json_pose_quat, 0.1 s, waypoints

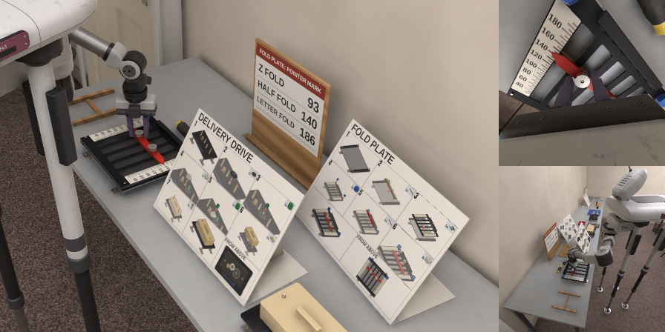R 570 35 841, 0 -1 -100, 52 -85 1, 32. Base. Camera -598 -1050 1909, 69 41 -60, 53 -84 3
{"arm": {"position": [0.570, 0.035, 0.841], "rotation": [0.003, 0.962, 0.272, 0.000], "gripper": 0.032}, "base": [0.000, 0.000, 0.000]}

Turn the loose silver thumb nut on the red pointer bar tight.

{"arm": {"position": [0.570, 0.036, 0.842], "rotation": [0.003, 0.909, 0.418, 0.001]}}
